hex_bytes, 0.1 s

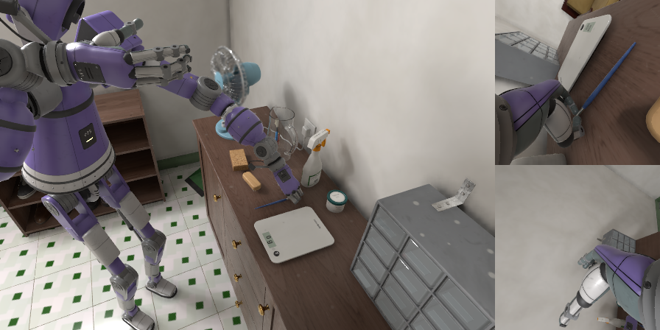R -145 160 514, 66 -12 74, 75 20 -64, 96, tips 15 -12 123, 21 106 124, 4 106 125, -13 107 122. L 174 821 788, 44 89 12, -34 4 94, 0, tips 17 -36 106, 19 -55 107, 7 -43 72, -10 -40 64. Camera 820, 0 64 77, 100 0 0

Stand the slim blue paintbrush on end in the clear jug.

800800800800800800000800800800800800800800800800800800800800800800800800800FFF800800800800800800800800800800800800
